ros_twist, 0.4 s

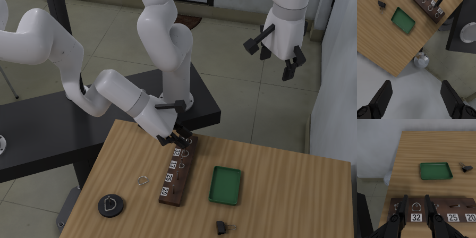R 352 242 93, 43 64 -63, 83 -55 0, 32. L 391 485 322, 4 -3 -100, -99 -11 -4, 89. Camera 1092 -41 1009, -64 24 -73, 34 94 0

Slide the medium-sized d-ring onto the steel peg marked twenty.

right_twist: {linear: {x: -0.003, y: 0.000, z: -0.096}, angular: {x: 0.00, y: 0.00, z: 0.00}}
right_gripper: {position: 0.032}
left_twist: {linear: {x: 0.000, y: 0.000, z: 0.000}, angular: {x: 0.00, y: 0.00, z: 0.00}}
left_gripper: {position: 0.089}
